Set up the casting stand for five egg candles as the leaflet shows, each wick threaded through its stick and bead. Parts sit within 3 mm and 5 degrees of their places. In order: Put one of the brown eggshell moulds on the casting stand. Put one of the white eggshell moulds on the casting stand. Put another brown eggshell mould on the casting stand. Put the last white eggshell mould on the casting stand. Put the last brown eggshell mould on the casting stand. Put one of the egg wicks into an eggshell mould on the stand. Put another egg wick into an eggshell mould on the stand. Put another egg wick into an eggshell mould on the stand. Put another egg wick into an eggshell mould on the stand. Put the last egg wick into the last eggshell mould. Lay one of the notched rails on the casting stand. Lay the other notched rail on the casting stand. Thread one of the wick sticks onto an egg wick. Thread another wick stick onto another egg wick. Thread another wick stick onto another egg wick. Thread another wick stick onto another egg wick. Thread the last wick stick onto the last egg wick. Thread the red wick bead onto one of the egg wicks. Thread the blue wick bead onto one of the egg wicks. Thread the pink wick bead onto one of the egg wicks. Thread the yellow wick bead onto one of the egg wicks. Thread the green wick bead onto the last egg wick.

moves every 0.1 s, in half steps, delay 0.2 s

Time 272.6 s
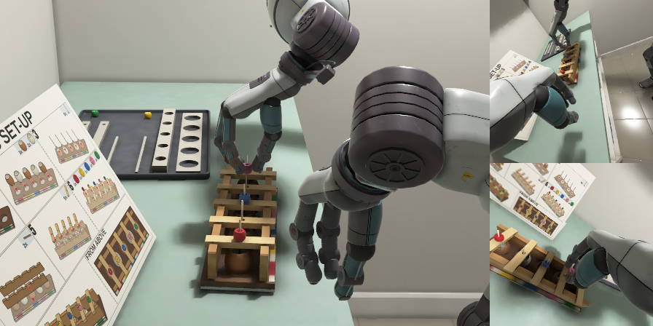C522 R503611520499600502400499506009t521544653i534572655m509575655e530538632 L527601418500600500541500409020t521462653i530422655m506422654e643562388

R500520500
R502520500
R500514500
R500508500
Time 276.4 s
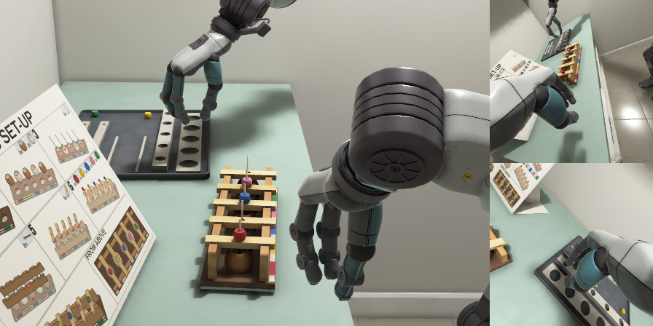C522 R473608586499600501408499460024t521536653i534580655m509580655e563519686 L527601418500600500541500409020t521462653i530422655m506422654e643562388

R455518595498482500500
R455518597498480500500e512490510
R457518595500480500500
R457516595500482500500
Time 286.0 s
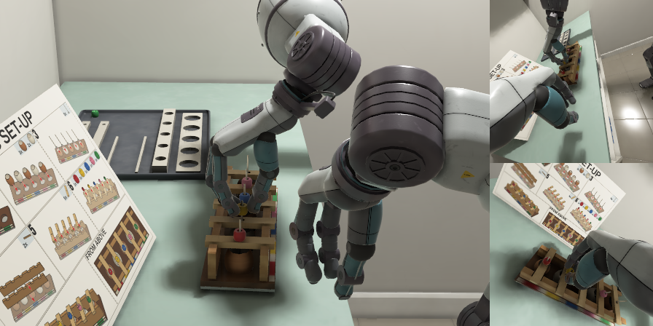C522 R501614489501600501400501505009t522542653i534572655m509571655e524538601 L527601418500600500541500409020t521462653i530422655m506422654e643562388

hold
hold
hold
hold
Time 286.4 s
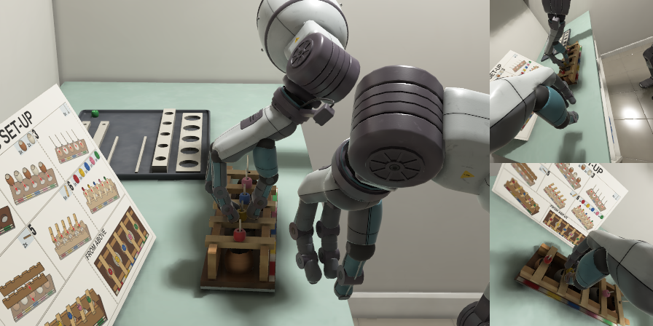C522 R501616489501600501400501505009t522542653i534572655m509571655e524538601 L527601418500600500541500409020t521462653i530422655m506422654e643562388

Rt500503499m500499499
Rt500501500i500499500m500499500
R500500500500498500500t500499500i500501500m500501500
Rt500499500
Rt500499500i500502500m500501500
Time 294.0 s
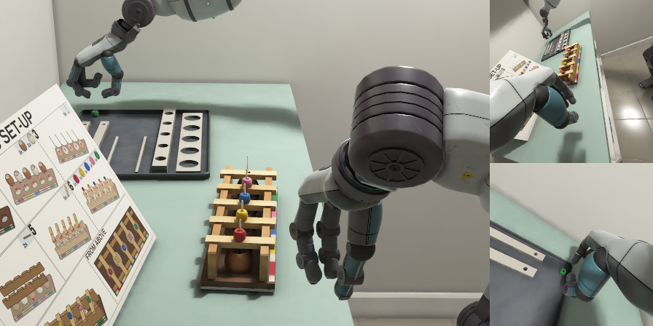C522 R407624661499600500400499500012t524535633i526581635m508554593e542535658 L527601418500600500541500409020t521462653i530422655m506422654e643562388

R494524488
R494530490
R498534494
R500530498
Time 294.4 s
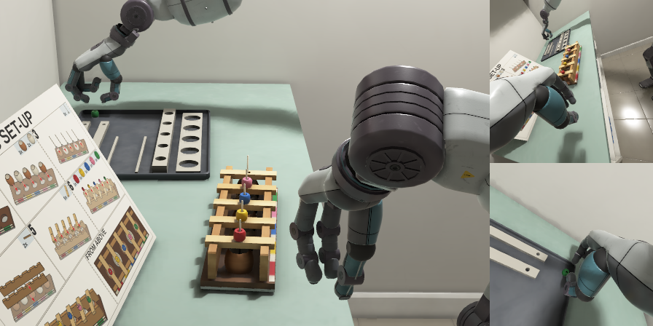C522 R406628658500600499400500500012t524535633i526581635m508554593e540538654 L527601418500600500541500409020t521462653i530422655m506422654e643562388

R500518500
R500510502
R500506500
hold
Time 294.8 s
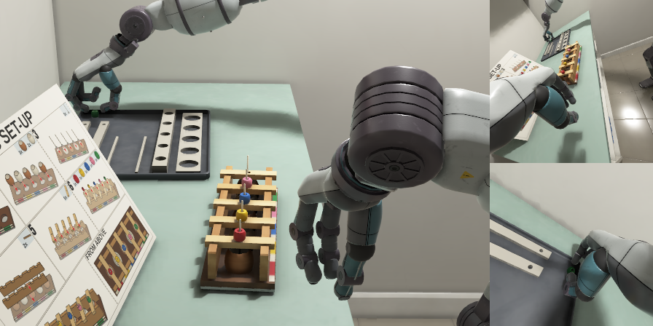C522 R406633659499600500400499500012t524535633i526581635m508554593e539541651 L527601418500600500541500409020t521462653i530422655m506422654e643562388

hold
hold
Rt500503500i500497500
Rt500505500i500495500
hold
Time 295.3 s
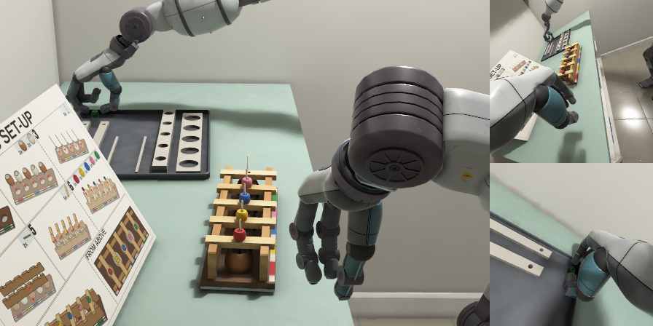C522 R406633658499600500400499500012t524535633i526581635m508554593e539542651 L527601418500600500541500409020t521462653i530422655m506422654e643562388

Ri501495500
Ri501495500
Rt500501500i501495500
Rt500503500i500495500
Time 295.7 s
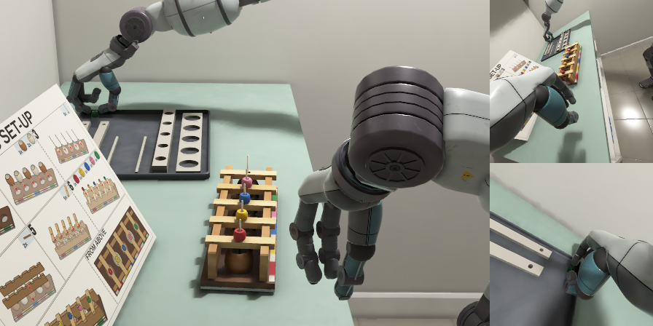C522 R406633658499600500400499500004t524540633i527575635m509554593e539542651 L527601418500600500541500409020t521462653i530422655m506422654e643562388

Rt500499500i499500500
Rt500502499i500499499m500500499
Ri500498498m500500496
Rt500503499i500497499
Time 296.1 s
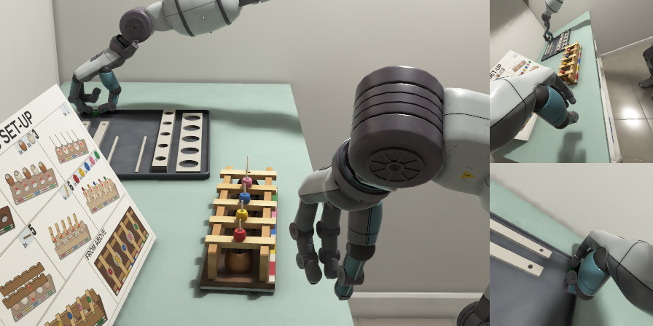C522 R406633658499600500400499500003t524540634i527572636m509554593e539542651 L527601418500600500541500409020t521462653i530422655m506422654e643562388

Rm500500496
Rm500500496
Rm500500496
Rm500500496
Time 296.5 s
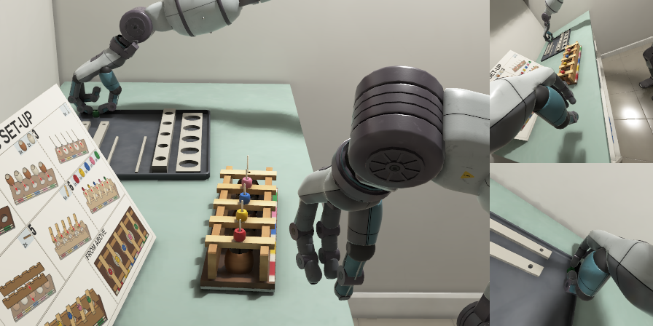C522 R406633658499600500400499500003t524540633i527572636m509554587e539542651 L527601418500600500541500409020t521462653i530422655m506422654e643562388

R500500500
R500496500
R500492500
R500486500
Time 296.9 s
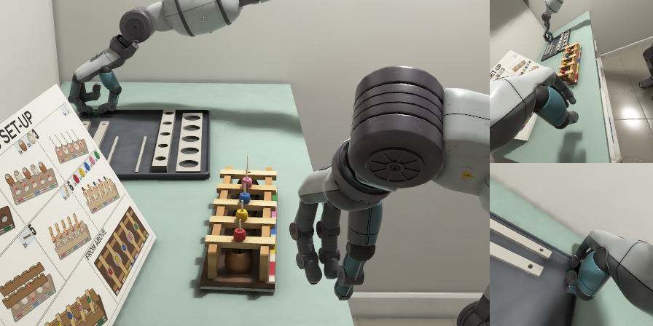C522 R406633658499600500400499500003t524540633i527572636m509554583e539541651 L527601418500600500541500409020t521462653i530422655m506422654e643562388

R502482500
R502480502
R500484502e500484508
R498488500
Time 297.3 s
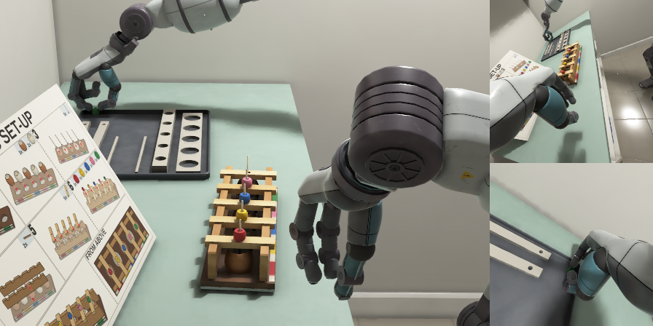C522 R406630658499600500400499500003t524540633i527572636m509554583e540539654 L527601418500600500541500409020t521462653i530422655m506422654e643562388

hold
hold
R500500500
R500498500
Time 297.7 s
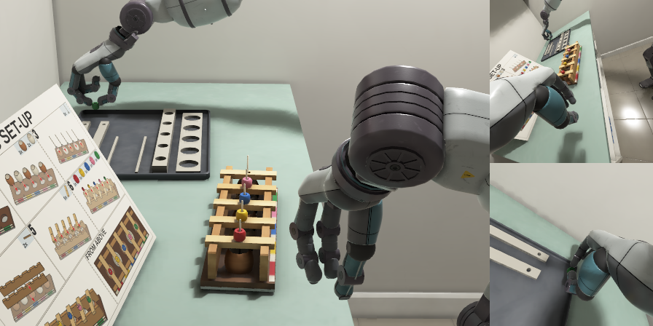C522 R406628658499600500400499500003t524540633i527572636m509554583e540537655 L527601418500600500541500409020t521462653i530422655m506422654e643562388

hold
R502498498
R502492496
R508486490
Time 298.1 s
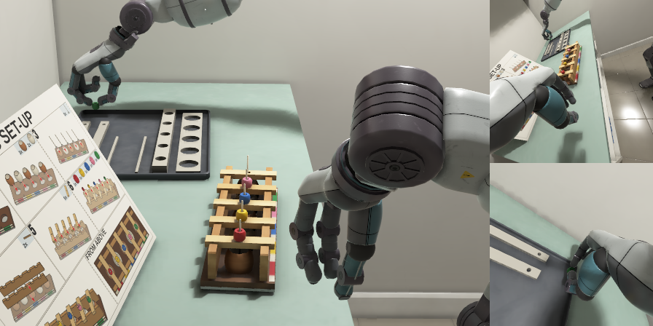C522 R406628658499600500400499500003t524540633i527572636m509554583e540537655 L527601418500600500541500409020t521462653i530422655m506422654e643562388

R517480480
R527478465
R539476451
R552478438
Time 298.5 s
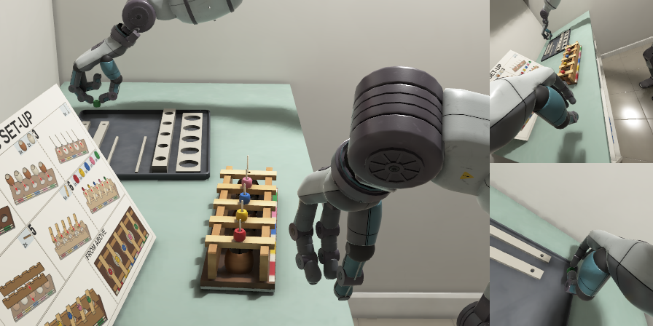C522 R410624654499600500400499500003t524540633i527572636m509554583e544532662 L527601418500600500541500409020t521462653i530422655m506422654e643562388

R560480426e533462549
R565484418498502500500e529468541
R567486414e527478535
R569490414e521486527
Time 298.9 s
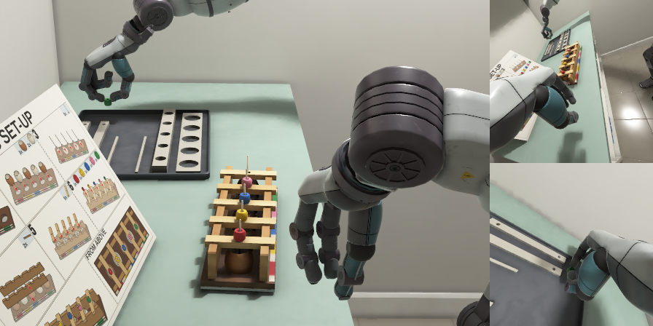C522 R422619638498600500400498500003t524540633i527572636m509554583e551525673 L527601418500600500541500409020t521462653i530422655m506422654e643562388

R569488414
R567484414500502498500
R569488414
R567488414e504496504
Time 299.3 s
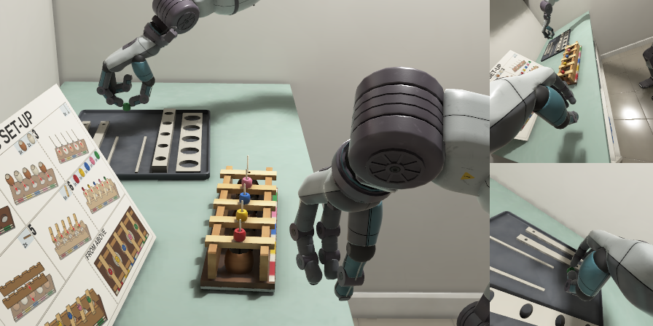C522 R435617622498600499400498501003t524540633i527572636m509554583e556523679 L527601418500600500541500409020t521462653i530422655m506422654e643562388

R567488414e498494500
R567488412e494498496
R567488412500502496500e490502492
R567484412e488502488
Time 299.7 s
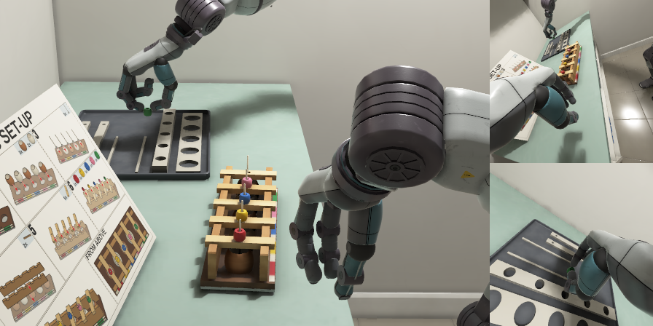C522 R450614603499600500400499502003t524540633i527572636m509554583e556522679 L527601418500600500541500409020t521462653i530422655m506422654e643562388

R567486412e484504484
R567490414500500498500e481506479
R569490414500502498500e477508473
R567486414e475506469
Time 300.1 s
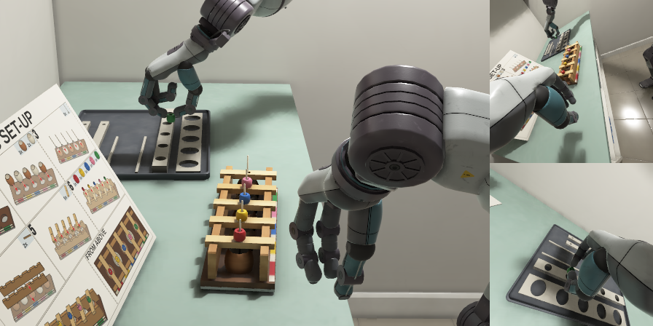C522 R465612584499600499400499503003t524540633i527572636m509554583e553523676 L527601418500600500541500409020t521462653i530422655m506422654e643562388

R567486414e471508465
R569490414500500498500e467510459
R569490412e465512453
R565486414500502500500e464510447
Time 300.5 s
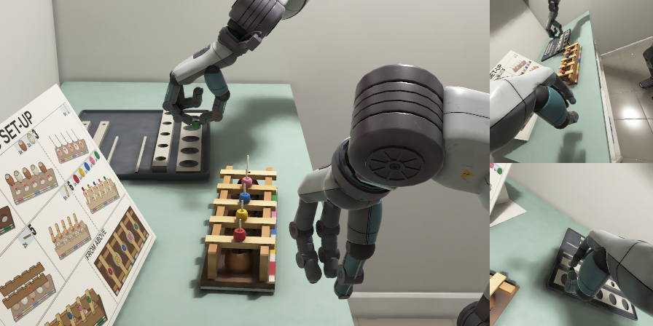C522 R480609566500600499400500504003t524540633i527572636m509554583e547525669 L527601418500600500541500409020t521462653i530422655m506422654e643562388

R565490418e464512443
R558492428e466514445
R548492437e471512451
R537500453500500498500e477512459
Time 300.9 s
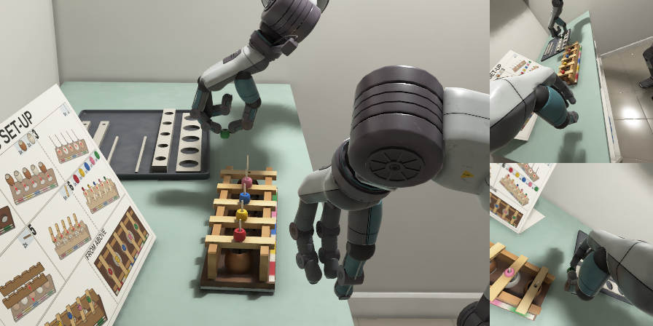C522 R496606545499600499400499505003t524540633i527572636m509554583e540528657 L527601418500600500541500409020t521462653i530422655m506422654e643562388

R527500467e485508470
R517506480
R506506490
R502510498
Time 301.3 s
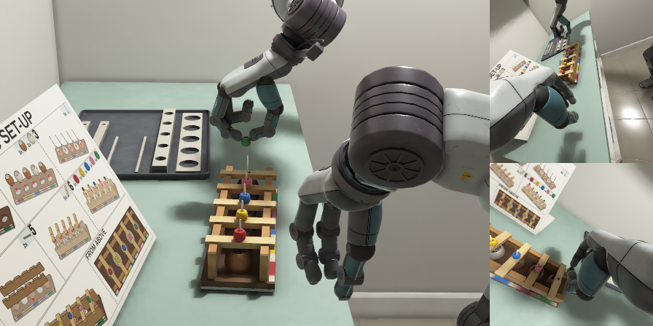C522 R502606538500600499400500505003t524540633i527572636m509554583e536530651 L527601418500600500541500409020t521462653i530422655m506422654e643562388

R500508500
R498504500
hold
R500502500
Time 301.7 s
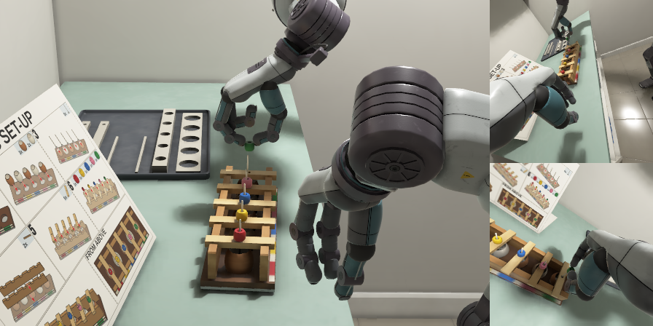C522 R503608537500600499400500505003t524540633i527572636m509554583e536531650 L527601418500600500541500409020t521462653i530422655m506422654e643562388

hold
hold
hold
hold
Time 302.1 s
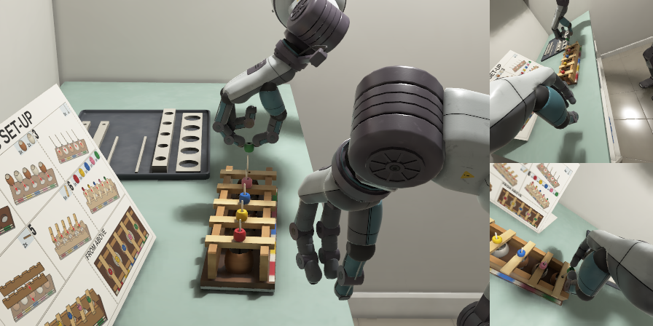C522 R503608537500600499400500505003t524540633i527572636m509554583e536531650 L527601418500600500541500409020t521462653i530422655m506422654e643562388

hold
R500504500
R498508500502502498500
R498514500
R498518498502500500500
R500522500
R500522500
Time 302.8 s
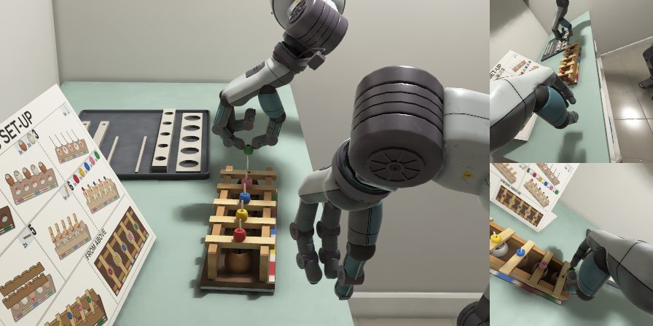C522 R502610537501600500400501506003t524540633i527572636m509554583e536532649 L527601418500600500541500409020t521462653i530422655m506422654e643562388

R500522500
R500522500e500504498
R500520500
R500516500
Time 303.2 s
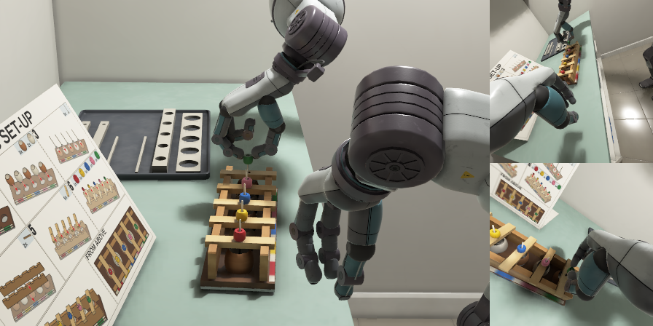C522 R502616537501600501400501506003t524540633i527572636m509554583e536534648 L527601418500600500541500409020t521462653i530422655m506422654e643562388

R502512500
R500508500
hold
hold
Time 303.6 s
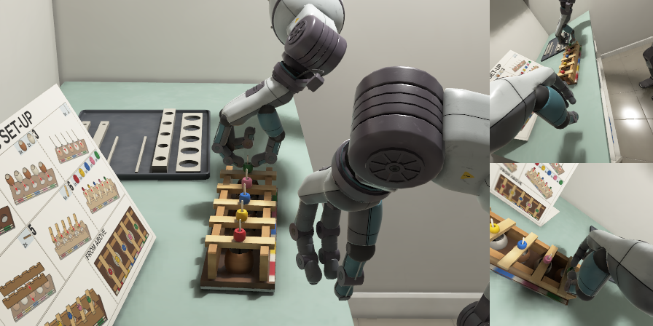C522 R502618537501600501400501506003t524540633i527572636m509554583e536536648 L527601418500600500541500409020t521462653i530422655m506422654e643562388

hold
Rt500502499i500498499
R500500500500498500500t500499500i500499500
Ri500501500
Rt500499500
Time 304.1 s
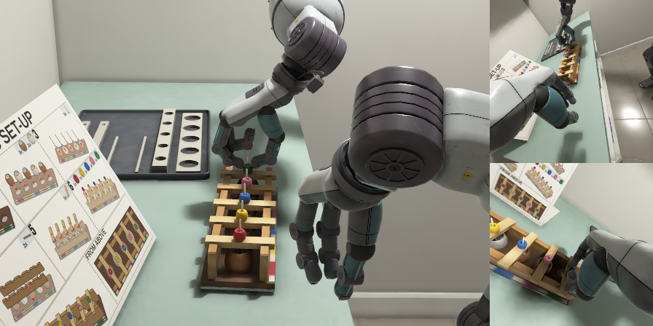C522 R502618537501600501400501505003t524540633i527572636m509554583e536536648 L527601418500600500541500409020t521462653i530422655m506422654e643562388

Rt500498500i499504500m500500502
Rt500495500i499507500m500500505
Rt500495500i499508500m500500507
R500498500t500497500m500500506
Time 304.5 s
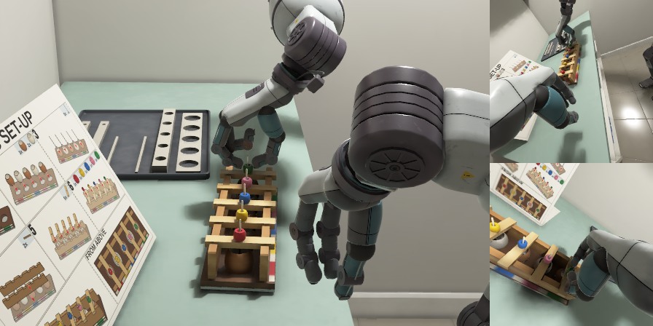C522 R502618537501600501400501505007t524537633i526576636m509554585e536536648 L527601418500600500541500409020t521462653i530422655m506422654e643562388

R500492500t501500500m500500504
R500484500500502500500t500501500
R500468502m500500502
R500454504e498474510
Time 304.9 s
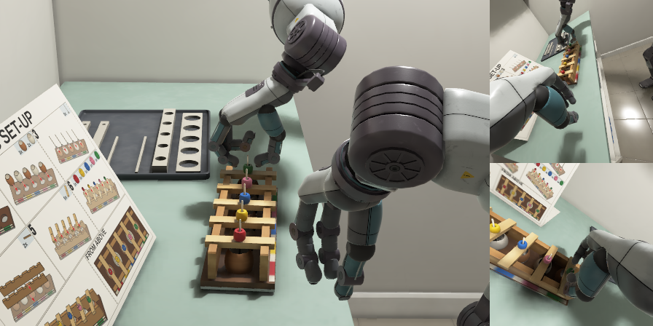C522 R502617537501600501400501505012t524535633i526581636m509554592e536535648 L527601418500600500541500409020t521462653i530422655m506422654e643562388

R498442514e501464518
R495438526t500498500i500501500e509464530
R491436542t500495500i499505499e519462545
R486440558t500492500i499508499e526462557
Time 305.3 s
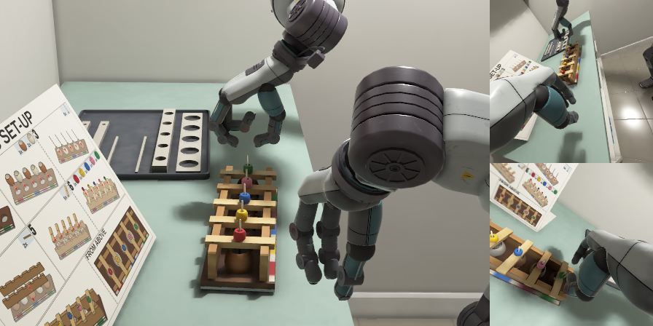C522 R502605540500600500400500506012t524535633i526582636m509554593e537529652 L527601418500600500541500409020t521462653i530422655m506422654e643562388

R484450568t500490502i499510501e534466563
R484466572t498489507i498510506e540474565
R484474564t497492509i498508509e538478555
R486480552t497495506i498505507
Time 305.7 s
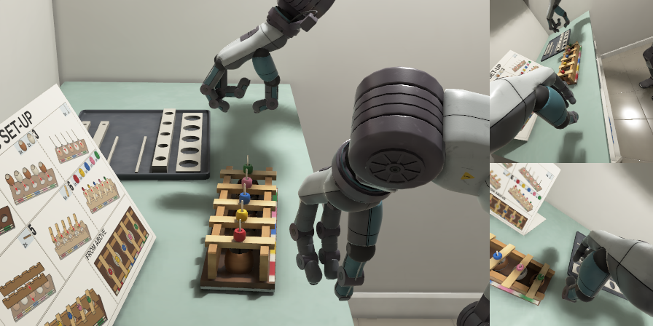C522 R499594554501600500400501506029t523524636i524593638m509554593e544521666 L527601418500600500541500409020t521462653i530422655m506422654e643562388

R491488534
R493494522t499499501
Rt500499501
R498498502t502499501
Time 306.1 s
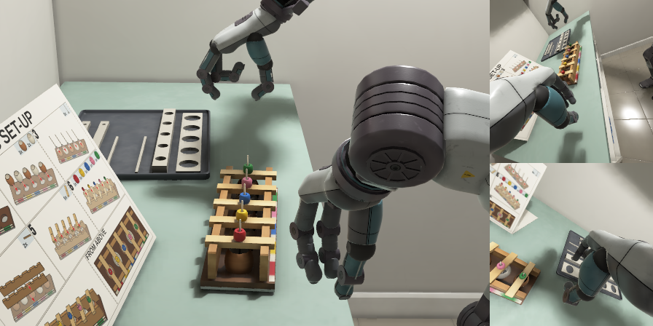C522 R497591562501600500400501506037t520519642i522598645m509554593e549519673 L527601418500600500541500409020t521462653i530422655m506422654e644562388

hold
hold
hold
hold
